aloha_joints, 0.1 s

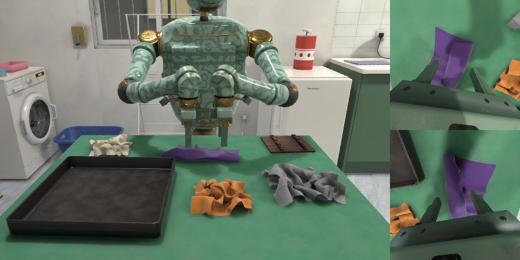R joints 68 10 -61 88 111 -141 23, 496 -36 76, -1 -1 -100, -100 -10 1, 70. L joints 65 19 -58 98 114 -144 36, 483 84 78, 0 0 -100, 100 9 0, 76. Torso joints 282. Base. Camera 1461 57 479, -93 -7 -36, -7 100 -1
[1.128, 0.328, -1.007, 1.708, 1.998, -2.506, 0.621, 0.69, 1.183, 0.179, -1.058, 1.539, 1.929, -2.459, 0.399, 0.64, 0.282, 0.000, 0.000, 0.000]

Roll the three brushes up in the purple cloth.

[1.123, 0.326, -1.008, 1.699, 1.978, -2.490, 0.597, 0.69, 1.174, 0.176, -1.054, 1.534, 1.914, -2.454, 0.393, 0.64, 0.282, 0.000, 0.000, 0.000]
